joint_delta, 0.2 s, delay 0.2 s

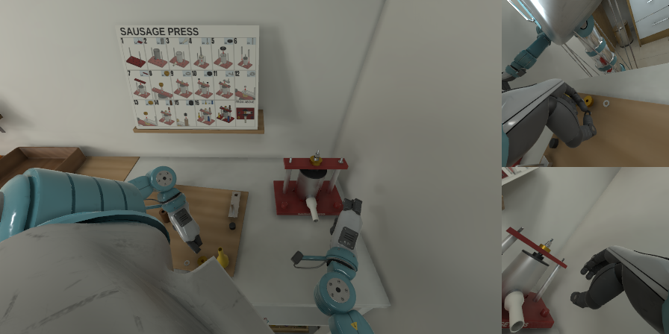R joints 24 -3 -63 81 -76 -44 98, 497 129 157, 77 34 -54, 55 6 83, 40, tips 15 19 124, 21 74 125, 4 74 125. L joints -44 41 32 114 88 -85 -97, 157 395 45, 0 0 -100, -5 100 0, 3, tips 17 -33 106, 19 -59 108, 6 -44 67. Torso joints 423. Base. Head 47 42. Camera 91 61 626, 50 54 -67, 74 -68 0

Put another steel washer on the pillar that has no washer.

R500500500500500500501501t500500500m500500500 L679589413474527503668497t500498499i500503499m500500500 B500500500
